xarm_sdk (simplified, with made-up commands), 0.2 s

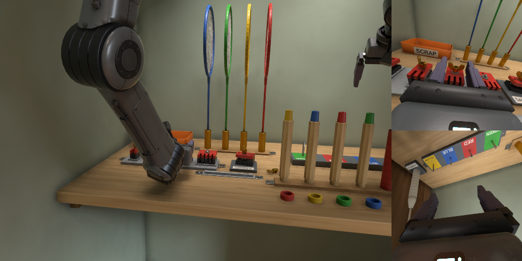R 460 -256 268, 57 -8 -82, 16 99 2, 94. L 432 286 65, 100 0 1, 0 -100 0, 46. Base. Camera -450 80 318, 96 18 -22, 19 -98 1
right.set_servo_cartesian([460.4, -255.7, 267.9, 178.8, 35.0, 170.1])
right.set_gripper_position(850)
left.set_servo_cartesian([432.2, 286.4, 64.9, 18.1, -89.2, 162.1])
left.set_gripper_position(415)
base.move(0.0, 0.0, 0.0)

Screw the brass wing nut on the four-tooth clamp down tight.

left.set_servo_cartesian([432.2, 286.9, 72.4, 15.7, -89.2, 164.5])
left.set_gripper_position(469)
base.move(0.1, 0.0, 0.0)
